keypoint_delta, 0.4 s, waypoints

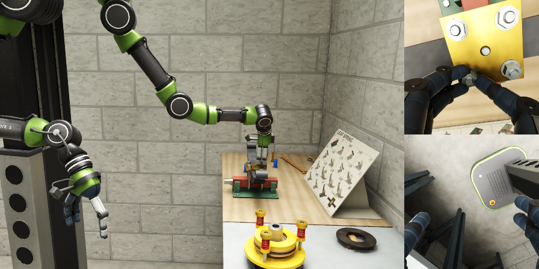R -290 418 755, -1 100 1, -83 -1 56, 103, tips 0 -61 145, 12 59 147, -12 59 147. L 271 453 1359, -1 100 -4, 37 4 93, 6, tips 0 12 144, 12 -13 146, -12 -10 146. Base. Camera 1435, 0 23 97, 100 -1 0

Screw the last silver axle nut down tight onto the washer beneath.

R500500500503500498496500503t500500500i500500499m500500499 L500499499505500517493499486t500510501i500491500m500489500 B500500500
